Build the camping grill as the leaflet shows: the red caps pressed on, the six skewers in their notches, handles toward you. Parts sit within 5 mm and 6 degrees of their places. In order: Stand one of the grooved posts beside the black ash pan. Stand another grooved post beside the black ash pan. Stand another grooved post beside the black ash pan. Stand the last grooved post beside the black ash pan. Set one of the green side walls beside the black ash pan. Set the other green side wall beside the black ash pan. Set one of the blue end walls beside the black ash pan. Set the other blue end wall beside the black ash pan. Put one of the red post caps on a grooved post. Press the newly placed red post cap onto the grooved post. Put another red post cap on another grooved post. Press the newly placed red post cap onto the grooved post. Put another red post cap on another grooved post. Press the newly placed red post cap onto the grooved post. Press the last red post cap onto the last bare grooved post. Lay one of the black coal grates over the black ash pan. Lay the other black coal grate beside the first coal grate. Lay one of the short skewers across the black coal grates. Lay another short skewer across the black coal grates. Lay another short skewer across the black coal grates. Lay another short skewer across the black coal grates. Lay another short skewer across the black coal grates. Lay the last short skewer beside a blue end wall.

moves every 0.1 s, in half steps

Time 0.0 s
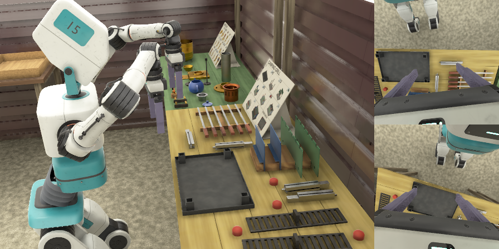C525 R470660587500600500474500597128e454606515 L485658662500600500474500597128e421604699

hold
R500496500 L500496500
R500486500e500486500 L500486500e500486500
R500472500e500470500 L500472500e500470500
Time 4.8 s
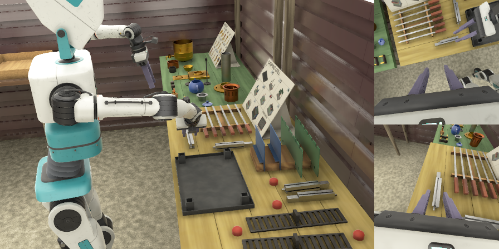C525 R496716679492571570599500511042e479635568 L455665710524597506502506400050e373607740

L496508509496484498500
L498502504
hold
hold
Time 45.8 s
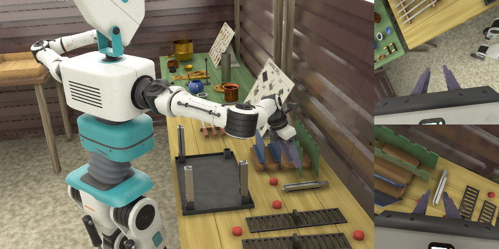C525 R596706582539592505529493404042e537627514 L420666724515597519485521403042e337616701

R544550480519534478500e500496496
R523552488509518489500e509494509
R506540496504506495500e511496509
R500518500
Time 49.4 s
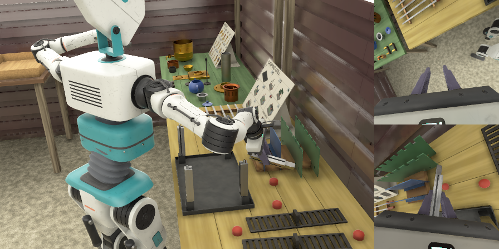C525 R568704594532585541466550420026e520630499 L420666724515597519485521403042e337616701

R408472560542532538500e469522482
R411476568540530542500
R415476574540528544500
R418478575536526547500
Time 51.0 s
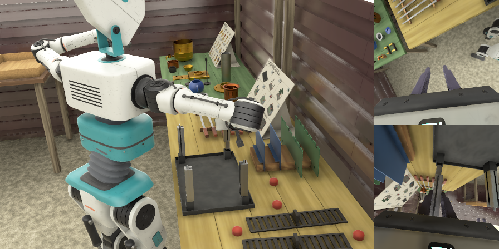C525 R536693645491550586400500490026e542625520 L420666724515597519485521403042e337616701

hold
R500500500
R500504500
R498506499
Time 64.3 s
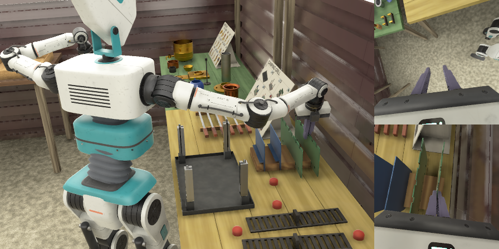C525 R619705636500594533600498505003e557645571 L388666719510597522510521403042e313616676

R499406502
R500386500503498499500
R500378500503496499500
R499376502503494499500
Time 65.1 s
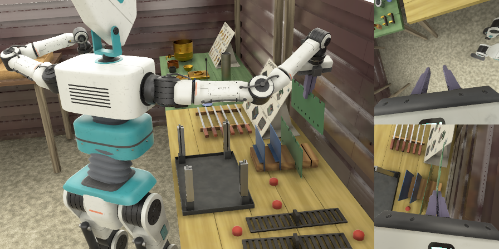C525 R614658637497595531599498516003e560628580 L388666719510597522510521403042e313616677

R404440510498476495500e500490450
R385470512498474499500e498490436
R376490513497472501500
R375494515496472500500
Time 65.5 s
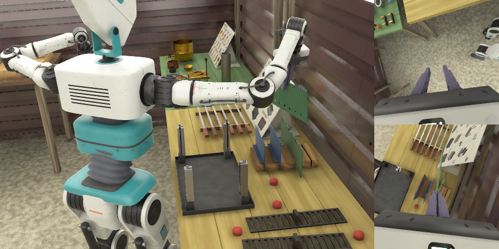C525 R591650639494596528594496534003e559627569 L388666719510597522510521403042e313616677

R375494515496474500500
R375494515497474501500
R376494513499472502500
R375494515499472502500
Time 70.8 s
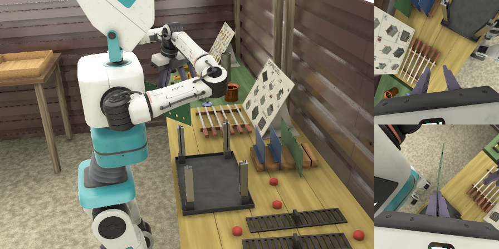C525 R473648637477594524574501567003e520613559 L505667695524597505428521434042e426616730

B500500422
B500500424
B500500426
B500500430
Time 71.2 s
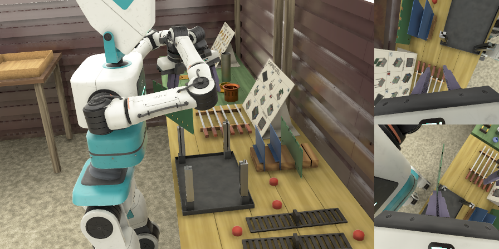C525 R483648624483594529588501548003e509613536 L527667672524597499414521453042e459616725

B500500434
L499500502 B500500438
B500500443
B500500448
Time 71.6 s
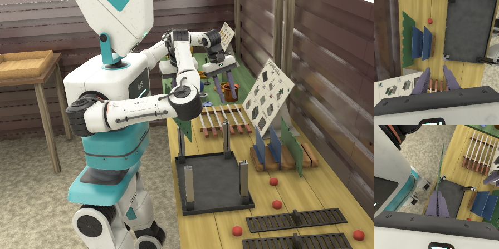C525 R488648611489594532595501530003e497613520 L541667651524597495407521471042e484616715

B500500453
B500500459
L497498501 B500500466
B500500472
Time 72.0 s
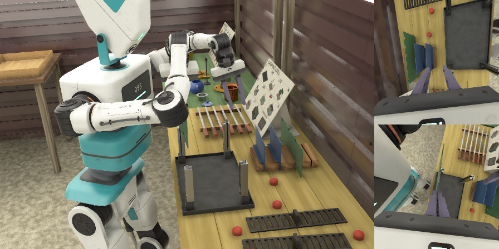C525 R490648603493594533599501517003e487613511 L548667635523597492404521483042e500616706

R499494502 L499500502 B500500478
B500500484
L499500502 B500500491
hold
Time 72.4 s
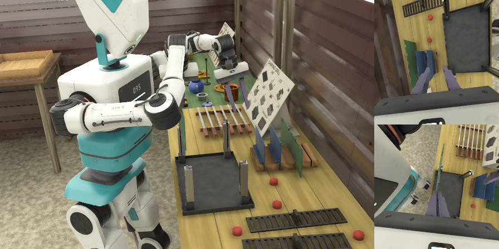C525 R490648599495594533599501512003e483613508 L550667628522597491403521488042e505616702

hold
R501488498
R501486498
R502506496500502500500
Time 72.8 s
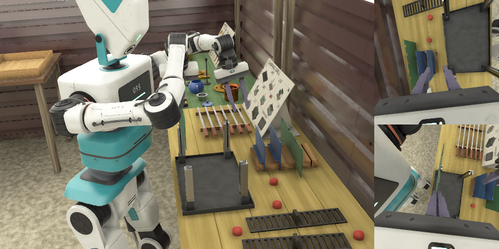C525 R491647599495594533599501512003e483612508 L550667628523597490403521488042e505616702

R501534492500504500500
R501546492
R500544496
R501536498
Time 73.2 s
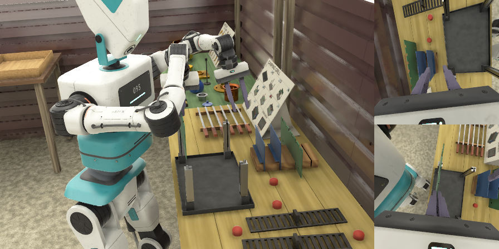C525 R491657598496594533599501510003e483618506 L550667628523597490403521488042e505616702

R501528498
R498512499
R498500499
hold
hold
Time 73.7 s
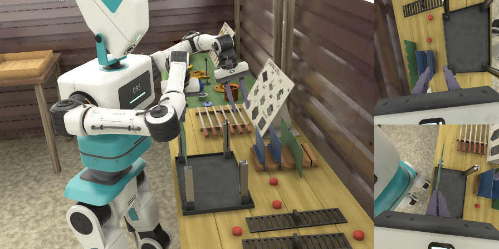C525 R491661598496594533599501510003e483620505 L550667628523597490403521488042e505616702

R500496500
R500500500503500499500
R500502500
R499502497
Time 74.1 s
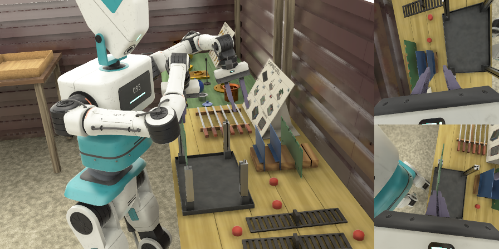C525 R491663598496594534599500510003e483621504 L550667628523597490403521488042e505616702

R501502498
R500504500
R500504500
R498504499
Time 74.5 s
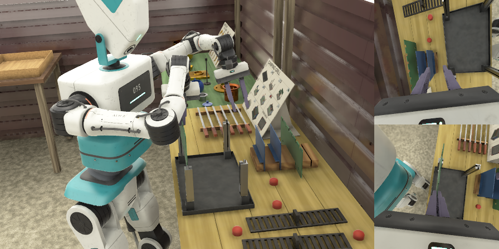C525 R491665598496594534599500510003e482622504 L550667628523597490403521488042e505616702

R498500499
hold
R500494500
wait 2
R498522499
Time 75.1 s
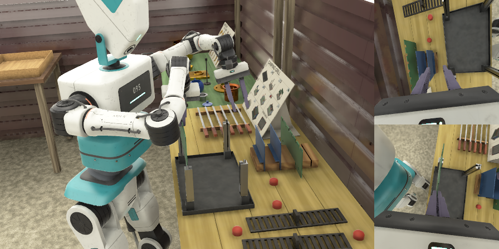C525 R491665598496594534599500510003e482623504 L550667628523597490403521488042e505616702

R498550499
R499566497
R501568498
R498570499
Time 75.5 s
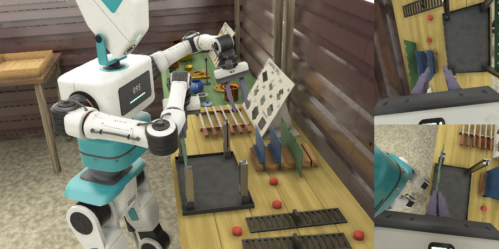C525 R491680598496594534599500510003e482631502 L550667628523597490403521488042e505616702

R498568499
R498560499
R501546498
R501524498
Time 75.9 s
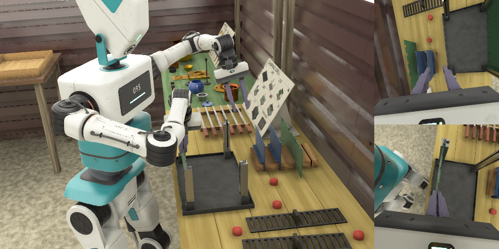C525 R491694598496594534599500510003e480639502 L550667628523597490403521488042e505616702

hold
hold
hold
R501494498500500500500
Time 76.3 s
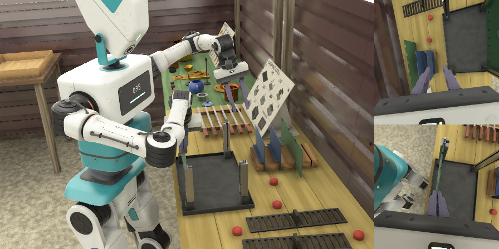C525 R491695598496594535599500510003e480639502 L550667628523597490403521488042e505616702

hold
hold
hold
R499500502500500500519
hold
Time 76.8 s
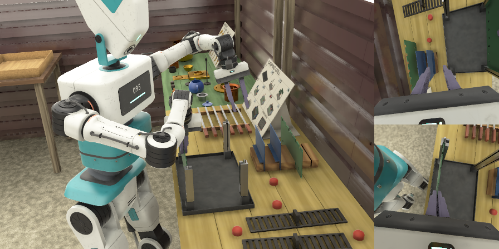C525 R491695598496594535599500510003e480639502 L550666628523597490403521488042e505616702

hold
hold
L501500498500500500484
R499482497498500499500 L513496501499500502500
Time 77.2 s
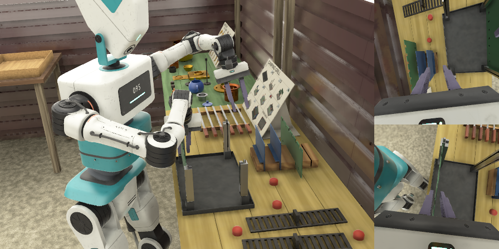C525 R491694598496594535599500510022e480639502 L550666628523597490403521488042e505616702

R500458496498502499512 L531492505497502503500
R499442488497506501500 L560508509491504505500
R498434475497512503500 L589528511488504508500
R497448444495524507500 L607542515487506510500
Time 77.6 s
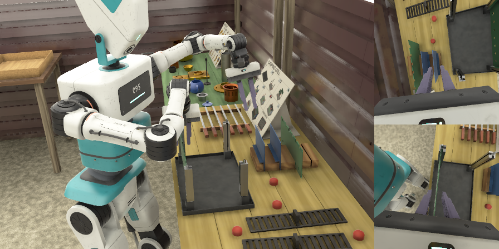C525 R491682595498594533600501505034e480632500 L562668630518597484402516489026e508617701

R494474414491538509500 L614546515485506509500
R492486396490548509500 L612544515485506509500
R493488388488552508500 L609542516485506509500
R492488389490552509500 L601542514488504508500e553506436
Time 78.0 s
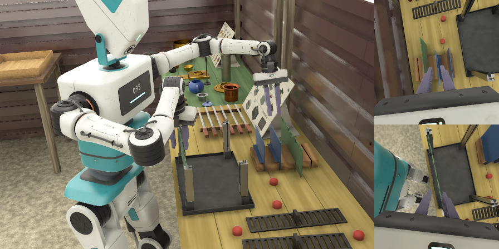C525 R489678573502596526595506471034e471627484 L587678633508596473400506493026e518618691

R492490396490550507500 L587544512489504504500e549508434
R492490394490550507500 L568546508492502503500
R493488388491552505500 L539550506496500500500
R492488380489556504500 L516542503
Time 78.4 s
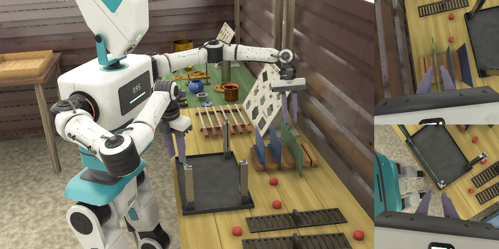C525 R488675549507598519576507435034e455624468 L602689635503594466400502495026e527622678

R490488380490558502500 L506522501
R492488380493556501500
R491488378494556499500 L500500500
R491486378495558498500
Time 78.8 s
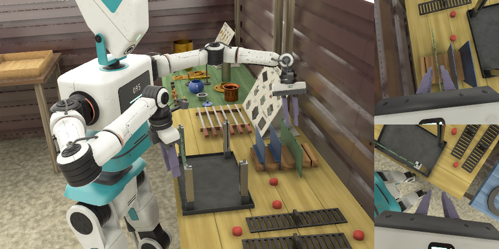C525 R485672522513599509540503409034e433623457 L602692636504594466400503494026e527623677

R493486379495558498500
R493486379495558496500e407490487
R492488380496558494500
R492486385497556492500
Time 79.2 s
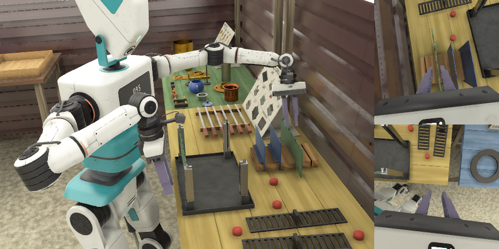C525 R483669495519598500496501400034e411622453 L602692636505594467400503494026e527623677

R493488392497550492500
R492490409496542494500
R496492435498530495500
R499496462497518497500
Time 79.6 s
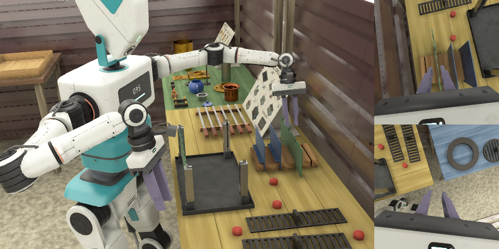C525 R482667475522597493464501407034e400623454 L602692636505594466400503494026e527623677

R499498482498508499500
hold
hold
Re496488500 L501520498e504498495
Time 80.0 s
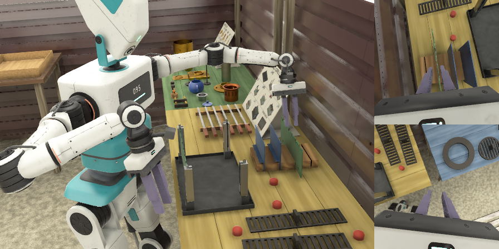C525 R482667473522597491461501408034e399623454 L602692636505594467400503494026e527623677

L501540498499502502500
L501548498
L501546498500500500500
L500538500
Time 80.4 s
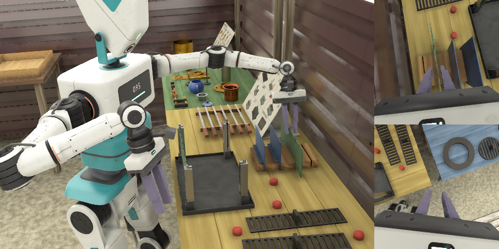C525 R482667473522597491461500408034e398621454 L602701635504594466400502495026e528626675

L500532500
L500520500
hold
hold
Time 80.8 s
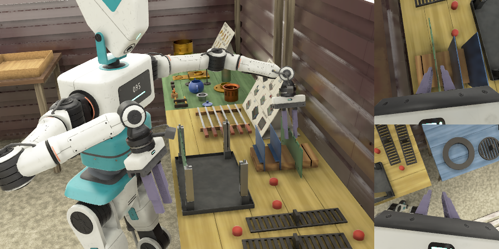C525 R482667473522597491461500408034e398621454 L602706635504594466400502495026e528628675

L500500500500500500474
L500500500
hold
hold
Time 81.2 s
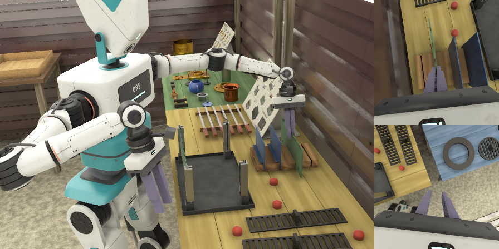C525 R482667473522597491461500408034e398621454 L602706635504594466400502495003e528628675

hold
hold
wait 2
L500468500
L498436499
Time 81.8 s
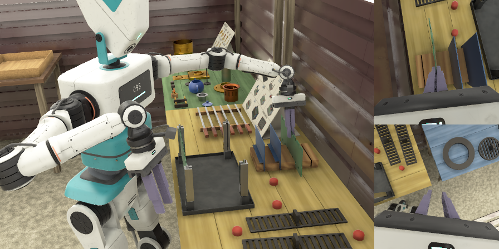C525 R482667473522597491461500408034e398621454 L602703636503594467400502495003e528628675

L492402492
L481384489
L464380482498498499500
L450384474
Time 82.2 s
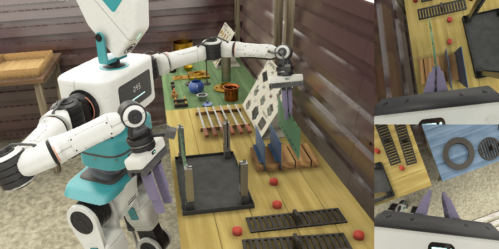C525 R482667473522597491461500408034e399621454 L597679633504595468400502494003e525618681

L438388466496498500500
L432394461
L417414455497500501500e473476532
L403438448e474478530
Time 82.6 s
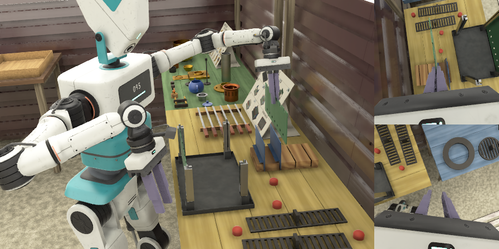C525 R482667473522597491461500408034e399621454 L580660624504594467400502492003e518612689

L392464443498500504500
L389482440497498503500
L389486440
L391484441498500504500
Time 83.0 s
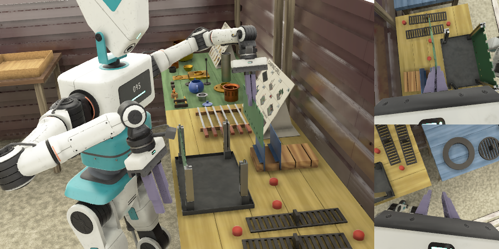C525 R482667473522597491461500408034e398621454 L559657613504594467400501490003e513611695

L402488445
R500500500 L419496455497500501500
L450514474
L479528488
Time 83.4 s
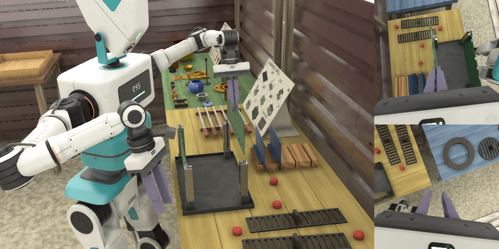C525 R482667473522597491461500408034e399621454 L541659603504594467401500490003e513611695

L495520496
L499502497
hold
hold
L500496500
